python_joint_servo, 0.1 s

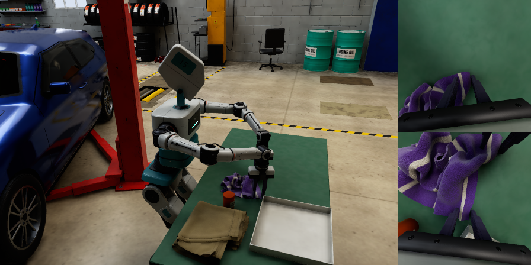R joints 91 24 -103 69 -84 81 -66, 556 -161 16, -4 -2 -100, 93 35 -4, 38. L joints 90 9 -102 65 98 -80 -18, 531 31 15, -3 -1 -100, 96 28 -4, 40. Torso joints 286. Base. Camera 707 -1528 1022, -30 86 -42, 95 32 -3
right.servo_j([1.584, 0.416, -1.790, 1.201, -1.466, 1.414, -1.160])
right.gripper.move(0.038)
left.servo_j([1.577, 0.150, -1.786, 1.141, 1.703, -1.389, -0.311])
left.gripper.move(0.040)
torso.move(0.286)
base.move(0.000, 0.000, 0.000)

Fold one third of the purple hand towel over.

right.servo_j([1.581, 0.417, -1.792, 1.204, -1.471, 1.406, -1.158])
right.gripper.move(0.037)
left.servo_j([1.575, 0.149, -1.789, 1.139, 1.700, -1.385, -0.310])
